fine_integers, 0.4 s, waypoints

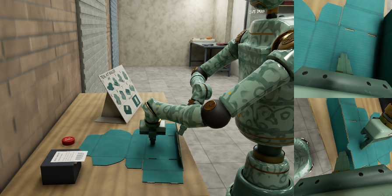R 385 -21 61, 45 34 -83, 88 0 48, 0. L 511 -15 18, 1 -45 -89, -100 0 -1, 0. Base. Camera 476 1043 525, 6 -96 -27, -100 -6 0
38518,-2141,6115,19604,21392,8759,0,51127,-1519,1792,19633,-19696,4711,0,0,0,0

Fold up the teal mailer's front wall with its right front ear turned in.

37035,-2584,5601,19613,21246,8669,0,50888,-1521,1060,19631,-19691,4544,4,-7,2,0
